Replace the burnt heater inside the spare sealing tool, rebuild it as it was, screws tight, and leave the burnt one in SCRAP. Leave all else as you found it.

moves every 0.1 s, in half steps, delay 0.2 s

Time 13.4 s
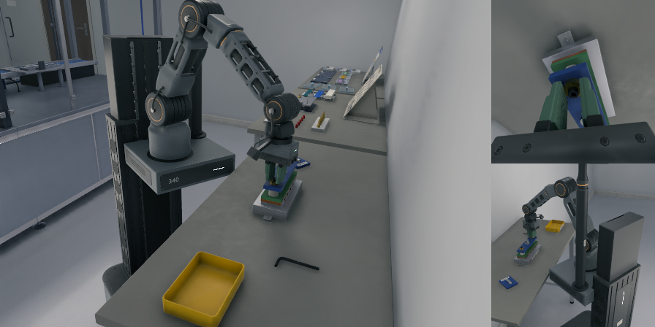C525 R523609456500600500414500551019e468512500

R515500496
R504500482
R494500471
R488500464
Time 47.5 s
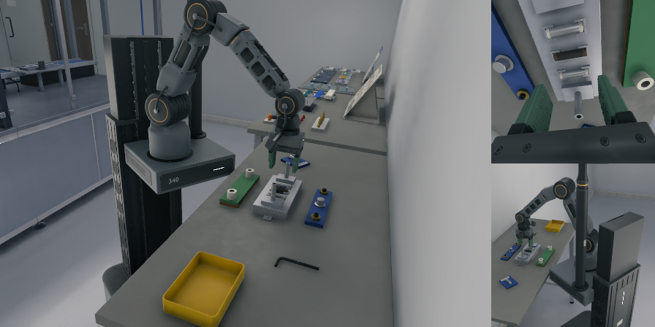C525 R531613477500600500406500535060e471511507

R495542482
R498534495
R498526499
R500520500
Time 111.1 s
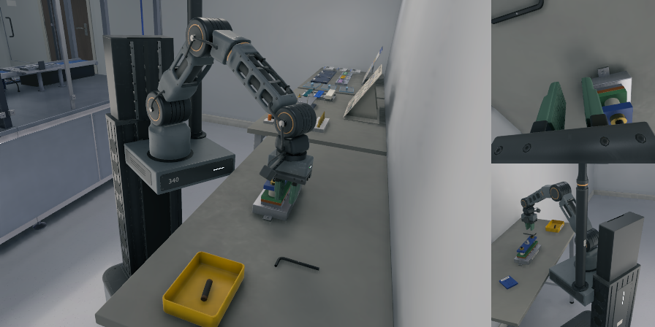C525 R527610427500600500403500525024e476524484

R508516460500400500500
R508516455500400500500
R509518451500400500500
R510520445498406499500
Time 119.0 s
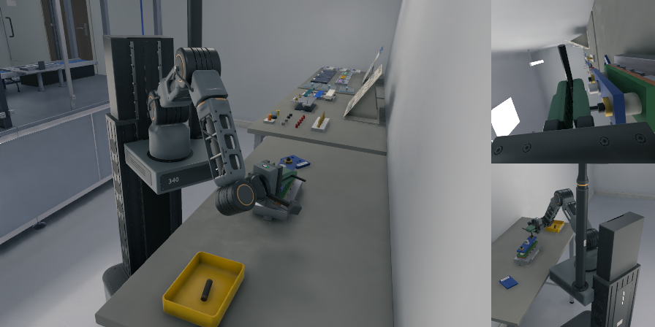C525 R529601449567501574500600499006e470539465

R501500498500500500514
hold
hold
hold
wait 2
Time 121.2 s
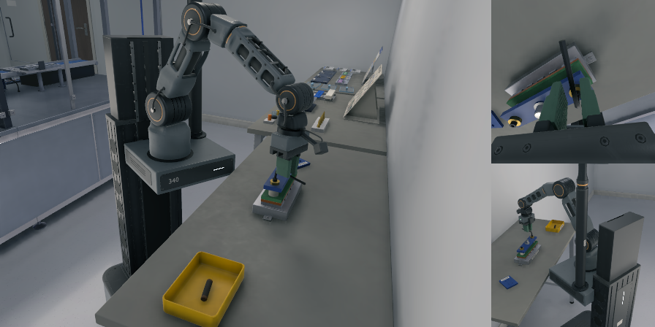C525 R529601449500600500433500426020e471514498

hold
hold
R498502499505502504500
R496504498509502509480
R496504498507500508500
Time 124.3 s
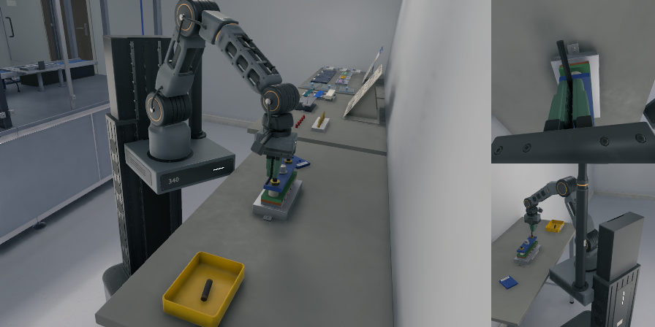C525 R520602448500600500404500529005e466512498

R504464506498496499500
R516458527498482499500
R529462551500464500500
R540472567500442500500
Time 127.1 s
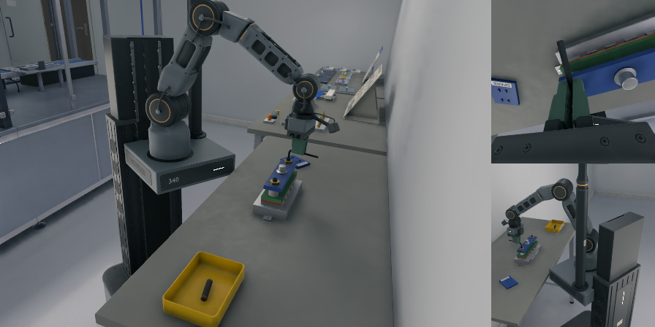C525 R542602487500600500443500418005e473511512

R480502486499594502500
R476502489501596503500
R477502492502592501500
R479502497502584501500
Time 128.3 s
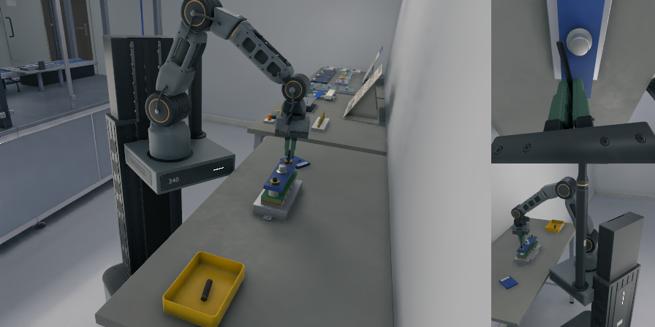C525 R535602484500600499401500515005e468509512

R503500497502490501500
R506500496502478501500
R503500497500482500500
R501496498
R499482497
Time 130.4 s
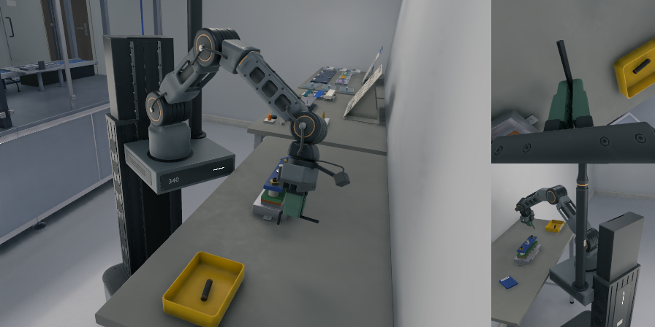C525 R528613406485592465455462419005e482534478

R499548482
R501534494
R501524498
R502514501
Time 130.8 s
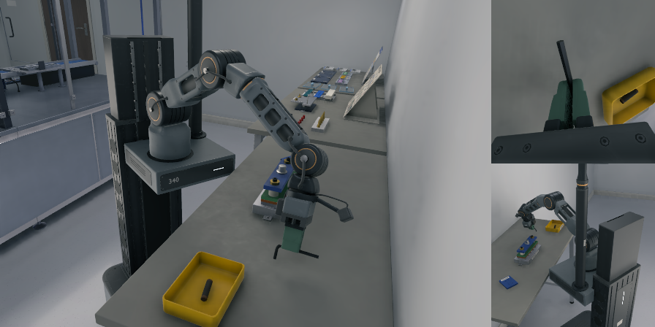C525 R527625398483591461465458416005e485542473

hold
hold
hold
R504502502500498500508
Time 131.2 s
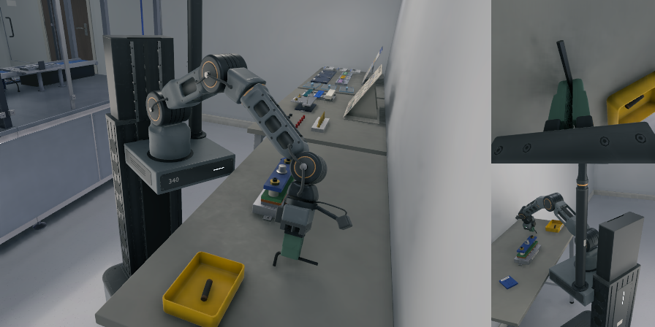C525 R527628398483591461465458417005e486543473

R507506503501496498500
R507506503503498497500
R504506506508500497500
R503508508513500495500
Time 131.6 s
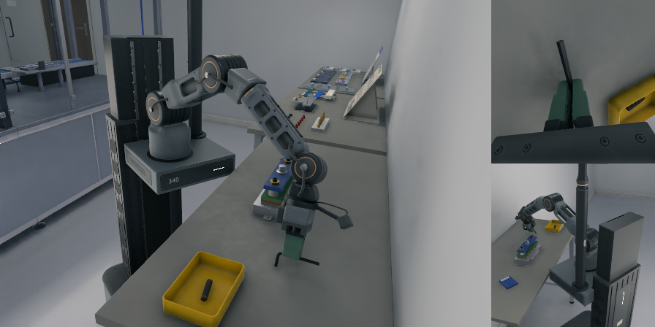C525 R528628398485591462466459416005e486543473

R504512511516500494500
R503514512521500492500
R503518512525500489508
R502518510527500488500
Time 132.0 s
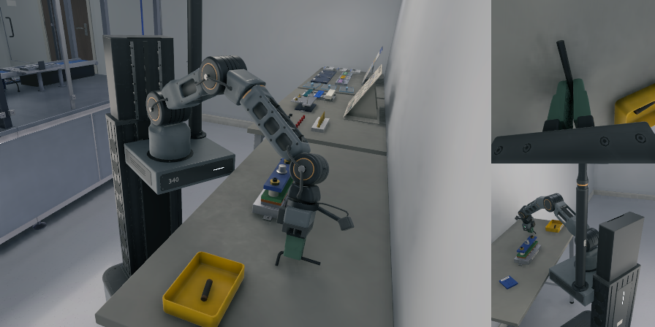C525 R530630401489596473464471411006e485545472

R501516507527500488500
R502514505525500489500
R501510503521500492500
R501508503516500494500
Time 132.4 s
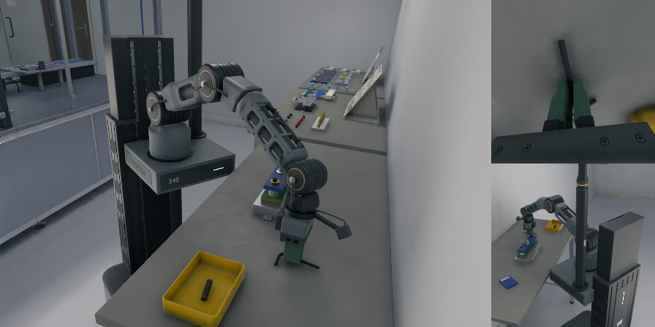C525 R530633402497600492463492408006e484549468

R500508500508500497500
R500506500503500499500
hold
hold
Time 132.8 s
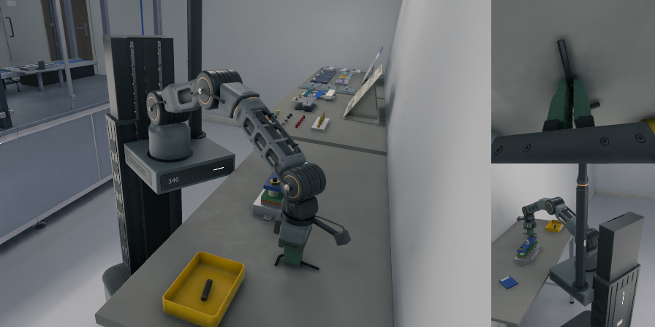C525 R530634403500600500463500407006e483552466

R500504500502500501516
hold
hold
hold
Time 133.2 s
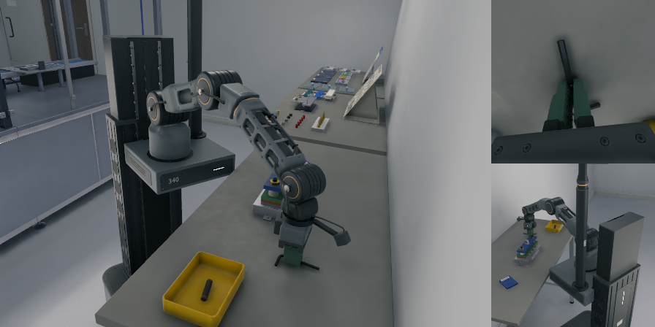C525 R530634403501600500463501407010e483552465

hold
hold
R500488500
R498468499
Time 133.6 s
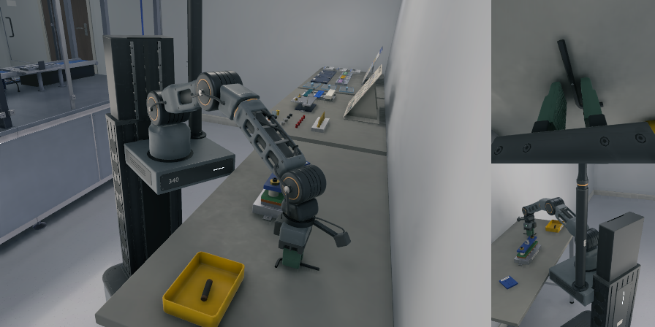C525 R530634403500600500463501407022e484553465

R496444505498500499538
R489422515
R478414529
R463420547
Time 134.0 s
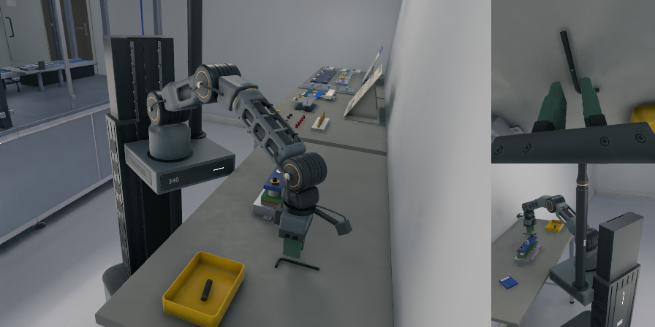C525 R529623404501600500463500407022e481544468

R461436550
R469452538
R484474521
hold
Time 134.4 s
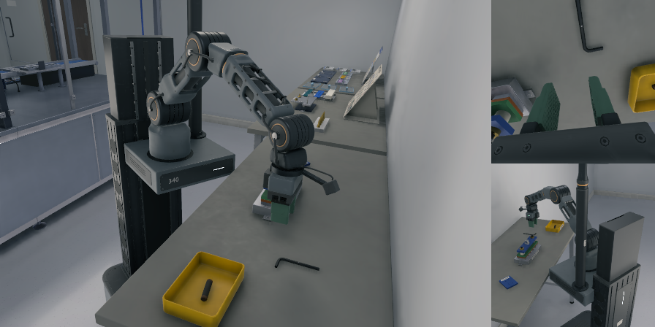C525 R522608414501600499463500407049e474528477

R499498502
hold
hold
hold
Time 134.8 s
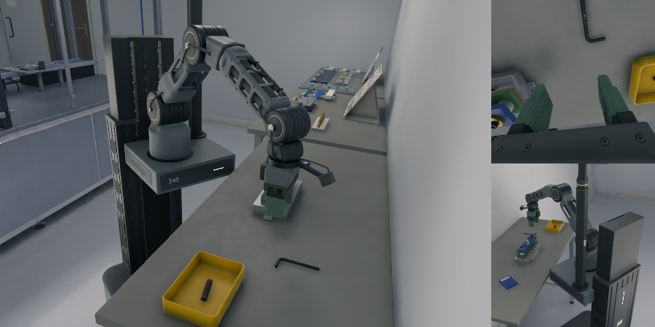C525 R521607415501600500463500407060e474527478

hold
hold
hold
hold
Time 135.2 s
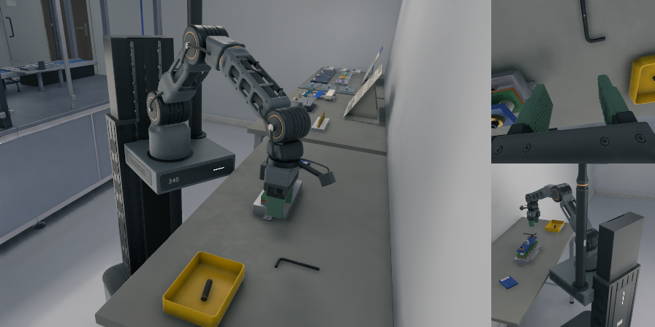C525 R521607415501600500463500407060e474527478

hold
hold
hold
hold
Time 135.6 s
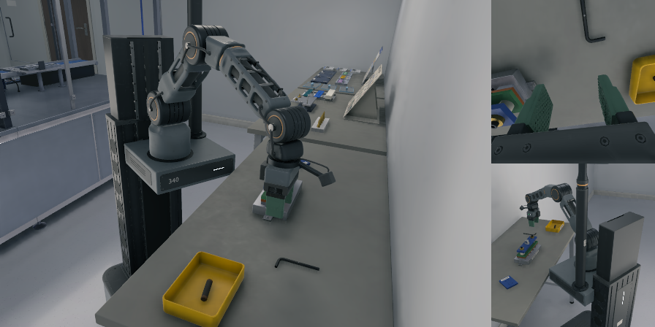C525 R521607415501600500463500407060e474527478

done
